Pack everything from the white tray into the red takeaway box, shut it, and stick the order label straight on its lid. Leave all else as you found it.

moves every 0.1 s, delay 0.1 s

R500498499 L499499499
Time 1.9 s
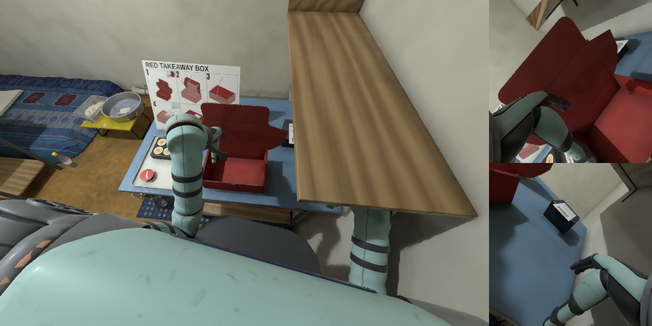C560 R579640300500600500524500597081t513490603i518589604m503590605e566620209 L478608327500600500476500403081t513510603i518411604m503410605e457619260 E514557

B498503501
B492510502
R497498499 L498498499 B484519504
B476529507
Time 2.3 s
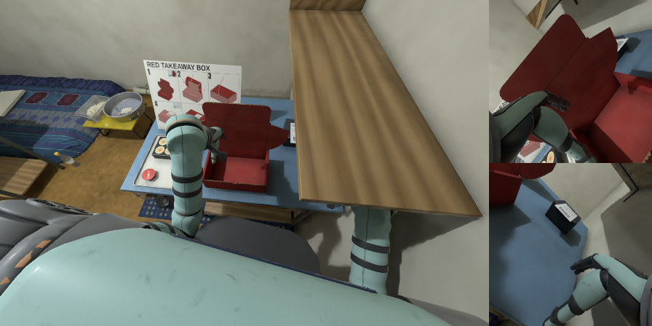C561 R578640300499600500524501597081t513490603i518589604m503590605e564620208 L477608326499600500476499403081t513510603i518411604m503410605e455619259 E514557

B470537509
B465542510
B462546511
B460548511
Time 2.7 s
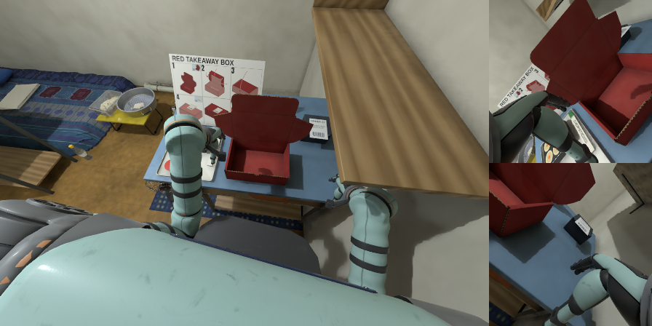C560 R578639300500600500524500597081t513490603i518589604m503590605e565620209 L477608326500600500476500403081t513510603i518411604m503410605e456619259 E514557

B460548511
B463545511
B467540510
B472534508
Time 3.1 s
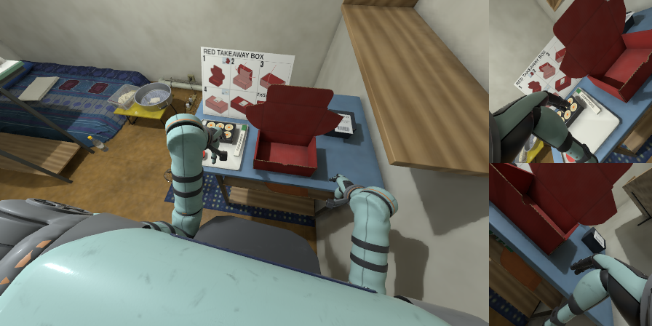C560 R579639300500600500524500597081t513490603i518589604m503590605e569620211 L478608327500600500476500403081t513510603i518411604m503410605e460619262 E514557

B478527506
B486517504
B494507502
hold
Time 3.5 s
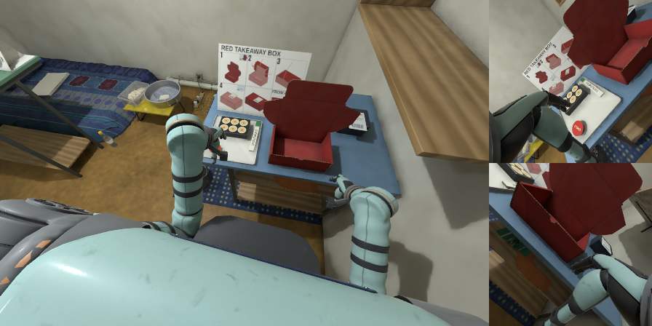C560 R580639301501600500524500597081t513490603i518589604m503590605e568620210 L479608327500600500476500403081t513510603i518411604m503410605e460619261 E514557

hold
hold
hold
hold
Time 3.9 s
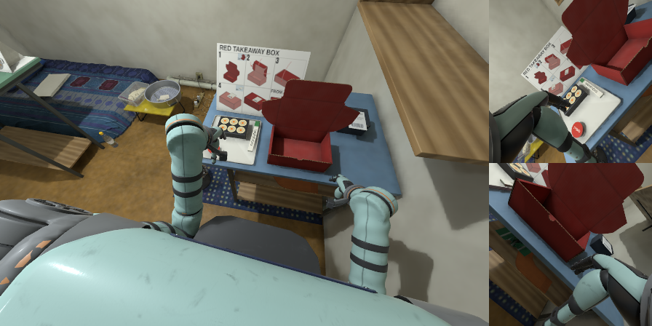C560 R578640300500600500524500597081t513490603i518589604m503590605e565620209 L477608327500600500476500403081t513510603i518411604m503410605e456619259 E514557

hold
hold
R501499500
hold
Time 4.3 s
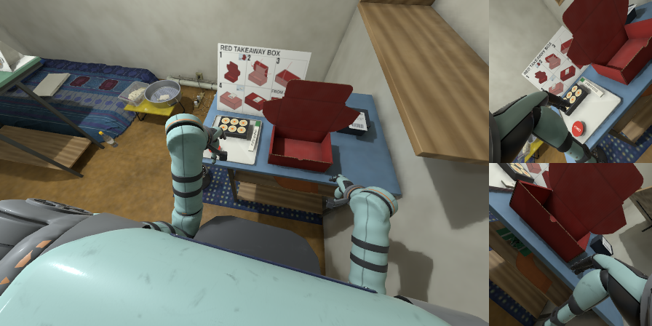C560 R579639300500600500524500597081t513490603i518589604m503590605e566620209 L478608327500600500476500403081t513510603i518411604m503410605e457619260 E514557

R499499499
R497503493e507498490
R496509486e515495479
R496514480e517492472
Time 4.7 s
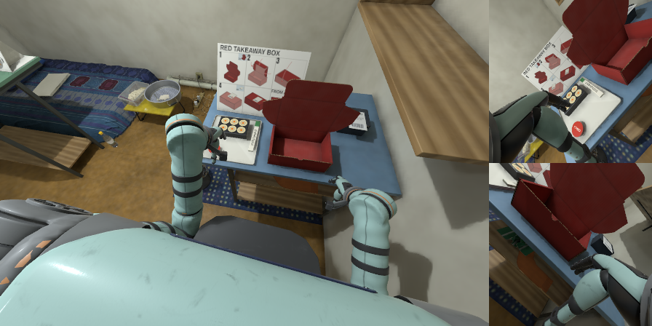C560 R578640299500600500524500597081t513490603i518589604m503590605e567620207 L478608327500600500476500403081t513510603i518411604m503410605e457619260 E514557

R495517477e509491469
R495515479
R495511484
R497506491
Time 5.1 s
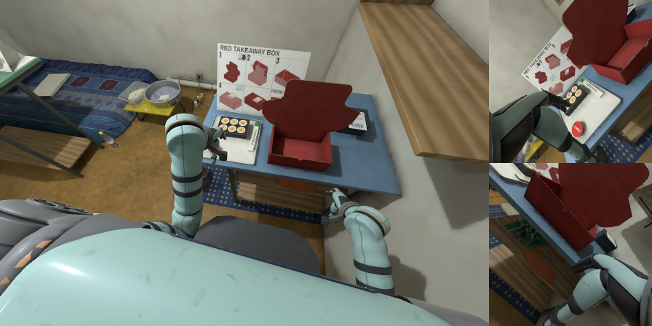C560 R576648290500600500524500597081t513490603i518589604m503590605e571616196 L478608327500600500476500403081t513510603i518411604m503410605e457619260 E514557

R499501497
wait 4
R499498499
hold
R499498500
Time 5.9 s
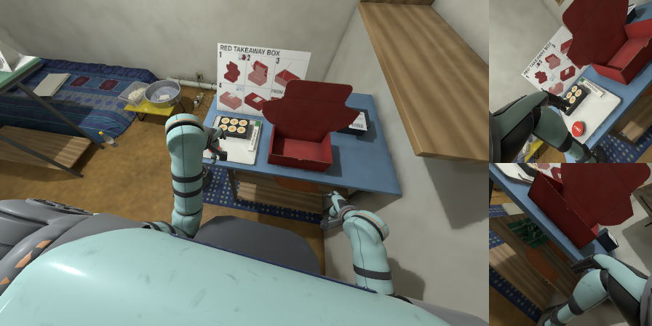C560 R576649288500600500524500597081t513490603i518589604m503590605e570615193 L478608327500600500476500403081t513510603i518411604m503410605e457619260 E514557

hold
hold
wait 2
R500500499 L499501500e490503504
R500502499e497504500 L499503500e484506507
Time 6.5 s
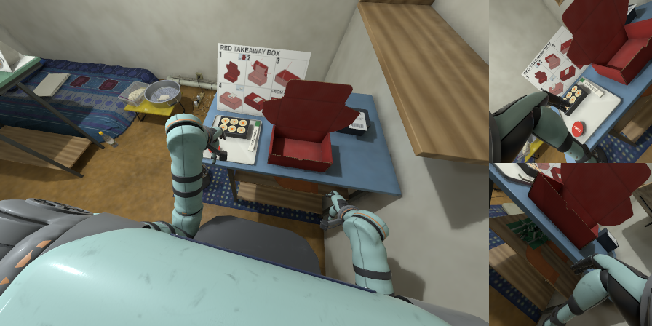C560 R576649288500600500524500597081t513490603i518589604m503590605e570615193 L478608327500600500476500403081t513510603i518411604m503410605e457619260 E514557

R499504500e495506501 L500504500e486507507
R499505500e496507501 L500505499e488507507
R500506500e497508500 L499506499e488508507
R500507500e497509500 L500507500e489509507
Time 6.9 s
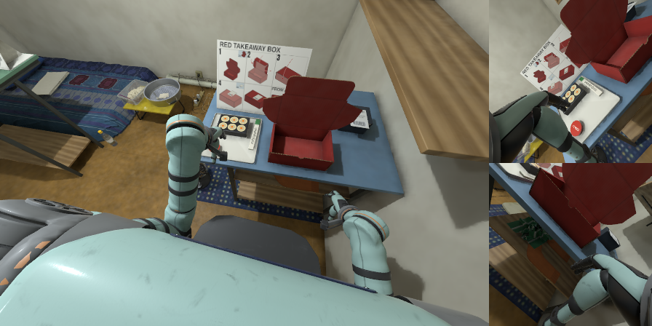C561 R576649287500600500524500597081t513490603i518589604m503590605e569615192 L477608326500600500476500403081t513510603i518411604m503410605e450619262 E514557

R500507499e497509500 L500507500e489509507
R500508499e497510500 L499508499e489510507
R499509500e498511501 L499509499e489510507
R499509500e498511501 L500509500e489510508
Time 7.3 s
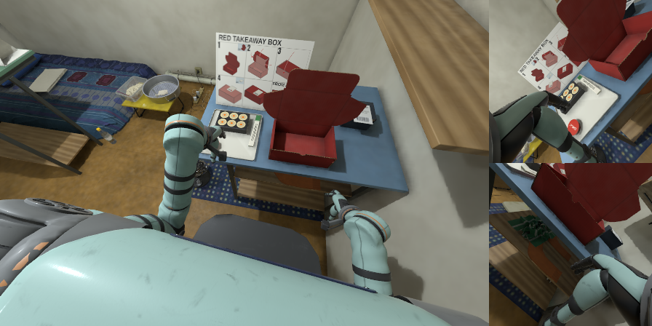C562 R575649285500600500524500597081t513490603i518589604m503590605e567614190 L477608324500600500477500403081t513510603i518411604m503410605e444618263 E514557

R499509500e497511501 L500509500e489510508
R500509500e497511501 L499510499e489510508
R500509499e498510500 L499509499e488509508
R500508499e498509500 L500508500e488508509
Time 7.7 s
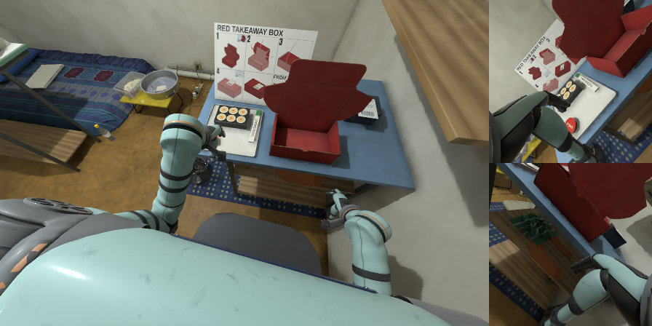C563 R575648284500600500523500597081t513490603i518589604m503590605e565614188 L476607322500600500477500403081t513510603i518411604m503410605e438618264 E514557

R500508499e498509501 L500508500e492508507
R500507500e498508501 L500507500e516513493
R500506500e498507501 L500507499e530513484
R500505499e498506500 L500507499499500500500e518510490
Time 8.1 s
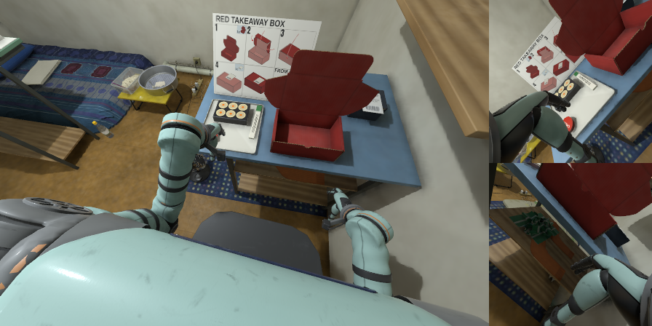C563 R574648282500600500524500597081t513490603i518589604m503590605e564613187 L476607321500600500476500403081t513510603i518411604m503410605e438618263 E514557

R500503499e498505500 L500506499e505506498
R499502499e498504500 L499504499e500504500
Re498502500 L499502499e499502500
hold
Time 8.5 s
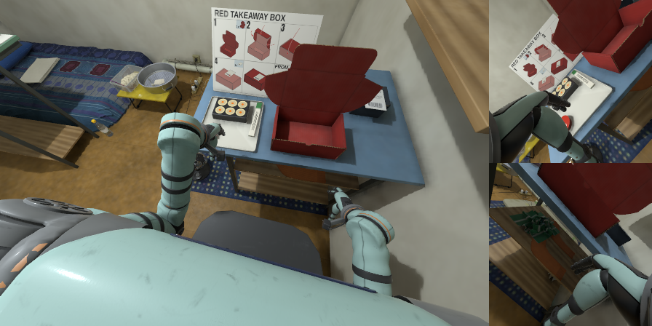C564 R574647281500600500524500597081t513490603i518589604m503590605e563613186 L476607320500600499476499403081t513510603i518411604m503410605e442619260 E514557

L500499499
hold
hold
R500499500 E498498
E481484
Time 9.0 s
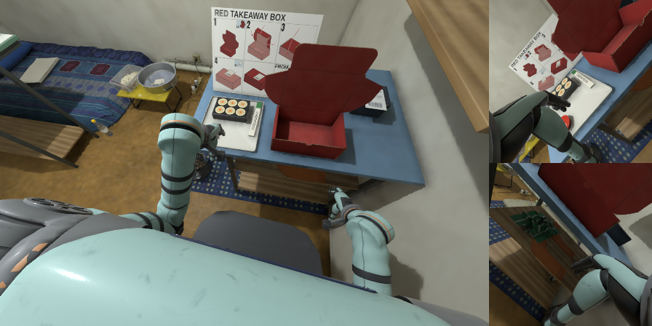C564 R574647281500600500523500597081t513490603i518589604m503590605e562613186 L476607320500600499476499403081t513510603i518411604m503410605e442619260 E514557

E454460
E426436
E414426
E424434
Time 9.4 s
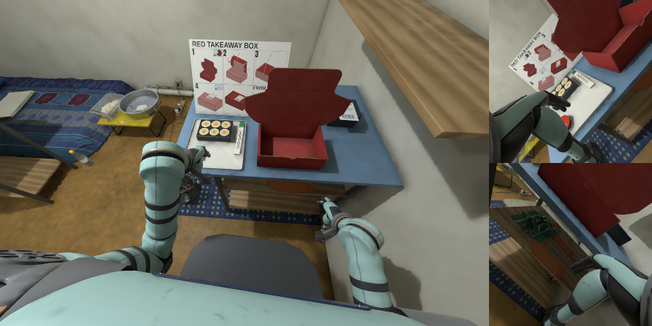C556 R565649289500600500508500600081t513490603i518589604m503590605e569616194 L462610312500600499492499400081t513510603i518411604m503410605e438621247 E505549

E452458
hold
hold
hold
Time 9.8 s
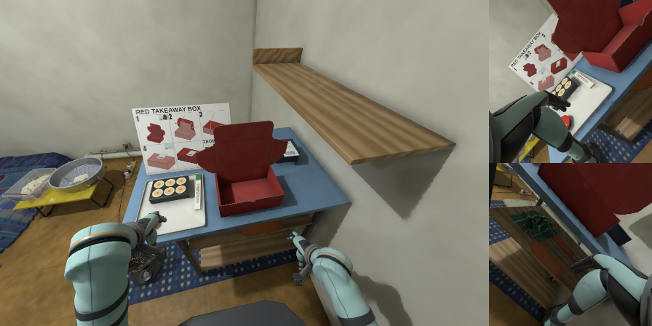C543 R548654300500600500482500598081t513490603i518589604m503590605e576620209 L442614296500600499518499402081t513510603i518411604m503410605e436626227 E490537

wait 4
Lt500503499i500496498m500498499
Lt500510495i500488494m500492496
Lt499516491i500483489m500485491
Lt499516488i500482487m500484489
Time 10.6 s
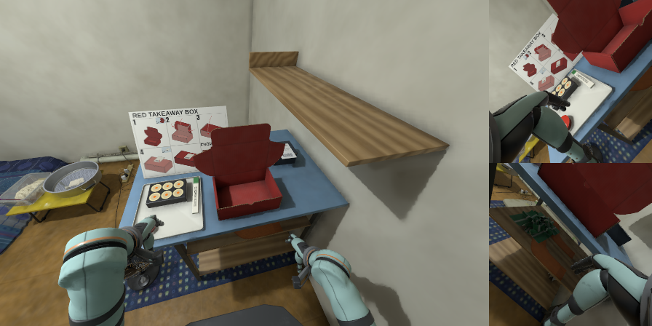C543 R547654300500600500481500598081t513490603i518589604m503590605e576620209 L442614295500600499519499402081t513512603i518410604m503409605e436626227 E489536

Lt498511490m500490492
Li500495494m500492494
Lt501503497i500497496
hold
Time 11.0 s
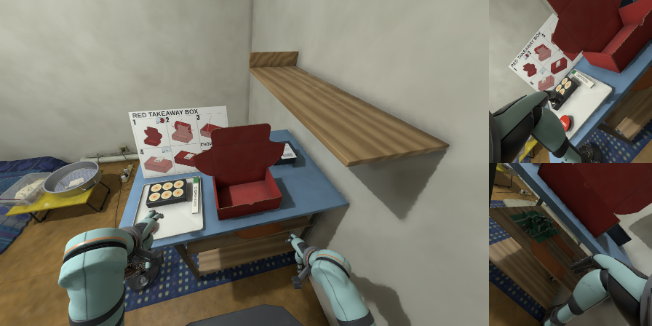C543 R547654300500600500481500598081t513490603i518589604m503590605e576620209 L442614295500600499519499402081t511529591i518392592m503393594e436626227 E489536

L500499500i500499499m500499499
L501501504499501500500
L502505515498502500500
L504510529498503499500
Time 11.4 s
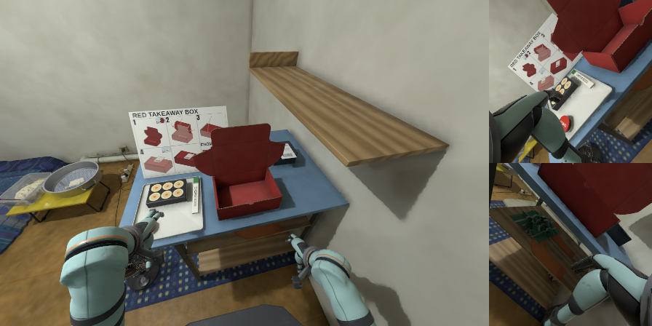C543 R547654300500600500481500598081t513490603i518589604m503590605e576620209 L442615296500600498518498402081t513531589i518390590m503389591e435626227 E489536

L503514542498503499500
L499517552498503499500
L493518559e472482535
L484516562501499499500e469478537
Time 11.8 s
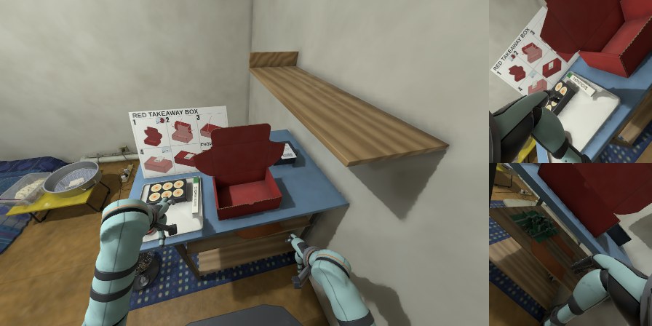C543 R547654300500600500481500598081t513490603i518589604m503590605e576620209 L443622313501600493514493401081t513531589i518390590m503389591e428622239 E489536

L475511562503497500500e471475536
L468506557504496501500e475473532
L466500549505495501500e479474526
L468496538506495501500e484479519
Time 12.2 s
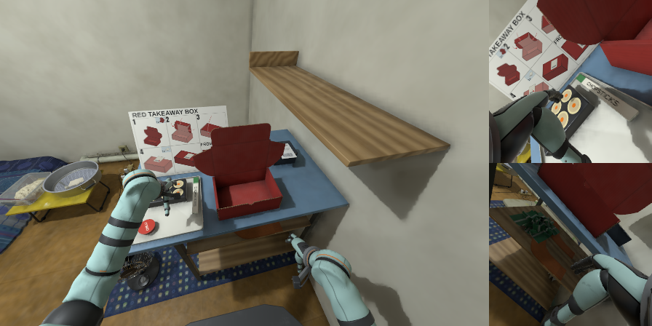C543 R547654300500600500481500598081t513490603i518589604m503590605e576620209 L433628340501600494517494402081t513531589i518390590m503389591e417611255 E489536

L476495526505496501500e489485512
L487496513
L495497504
L499498500502500500500
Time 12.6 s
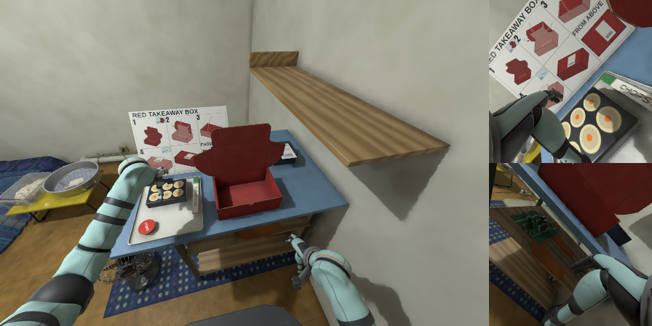C543 R547654300500600500481500598081t513490603i518589604m503590605e576620209 L423627353500600498523499403081t513531589i518390590m503389591e412604261 E489536

hold
hold
hold
hold
L500497498
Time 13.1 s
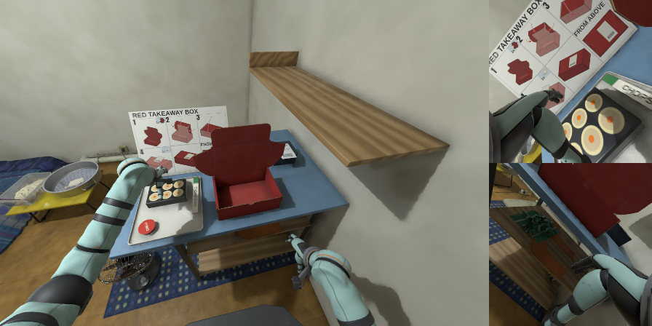C543 R547654300500600500481500598081t513490603i518589604m503590605e576620209 L422627353500600500523500403081t513531589i518390590m503389591e412604261 E489536

hold
hold
hold
Rt500504501i500496501m500496500 L500506499t500499501i500501501m500501501
Rt500510501i500490501m500490500 L500513499t500496503i500503502m500502501
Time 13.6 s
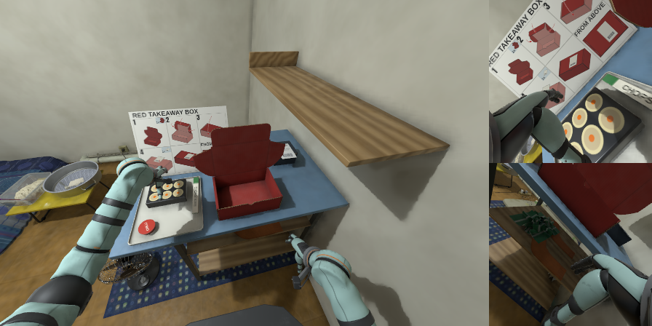C543 R547654300500600500481500598081t513490603i518589604m503590605e576620209 L422627353500600500523500403081t513531589i518390590m503389591e411604261 E489536

Rt500511501i500487501m500488500 L501515499t500499501i500501501
Rt500513500i500488500m500488500 L501516500
Rt500511500i500489500m500488500 L499516500
Rt500511500i500489500m500488500 L499513499
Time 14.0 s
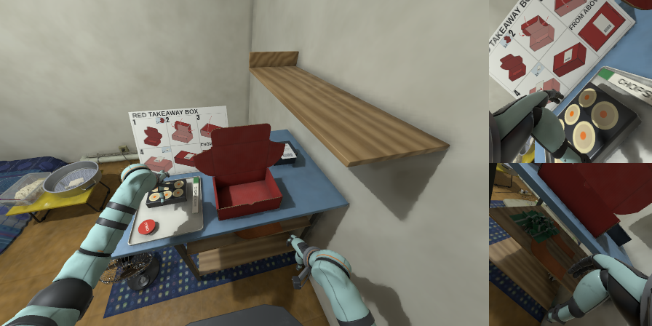C543 R547654300500600500481500598062t513502605i518575606m503577605e576620209 L422634353500600500523500403081t513530590i518391591m503391592e412606260 E489536

Rt500513500i500489500m500488500 L500507499
Rt500511500i500490500m500489500
Rt500508500i500494500m500495500
Rt500503500i500496500m500496500
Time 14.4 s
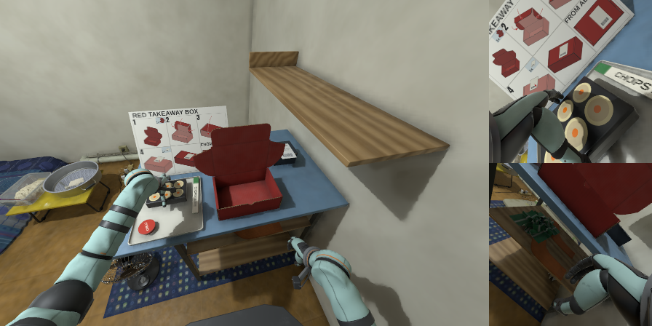C543 R547654300500600500481500598033t513516605i518562606m503562605e576620209 L422638353500600500523500403081t513530590i518391591m503391592e412606259 E489536

Ri500497499
Rt500501500i500499500 L500499499t500498502i500503502m500502502
Lt500496504i500505504m500505504
Rt500501500
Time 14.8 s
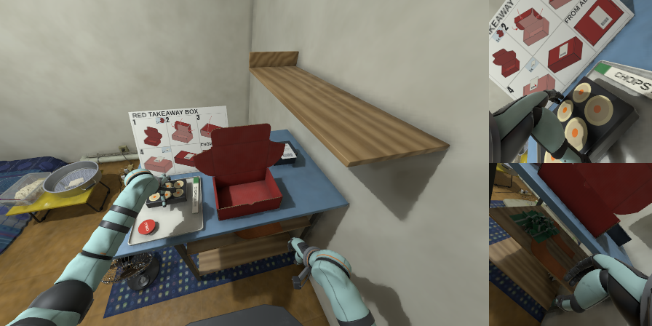C543 R547654300500600500481500598026t513519605i518557605m504559605e576620209 L422638353500600500523500403081t513530591i518392591m503391592e412606259 E489536

Lt500497503i500504504m500505504
Li500504504m500505504
Lt500498501i500506504m500505504
Lt500497501i500501500m500505503
